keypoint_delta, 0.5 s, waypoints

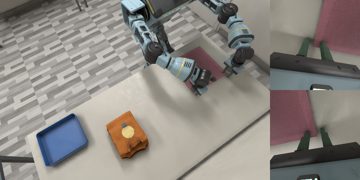R 337 984 443, 5 100 5, 47 2 -88, 32. L 571 984 571, -5 100 -3, -51 0 86, 32. Base. Camera 999, -6 90 43, 100 7 0

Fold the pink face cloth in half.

R496503506504499493497499508 L497503507504500492496500506 B500500500
